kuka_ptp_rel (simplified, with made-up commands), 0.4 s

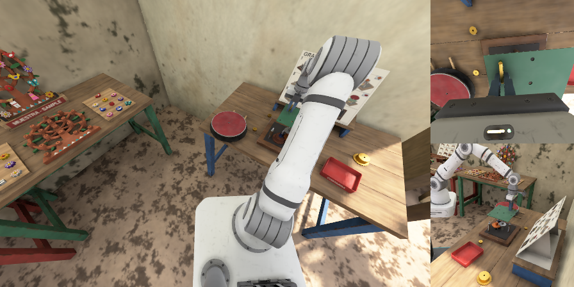R joints 28 37 84 0 59 8, 596 -288 203, 0 1 -100, -60 -80 -1, 8. Torso joints 539. Base. Camera -3 147 740, 58 -2 -81, -4 -100 0

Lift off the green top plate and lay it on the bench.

PTP_REL {A1 7.08, A2 4.53, A3 -6.65, A4 -0.05, A5 2.10, A6 -7.05}
GRIP(0.0)
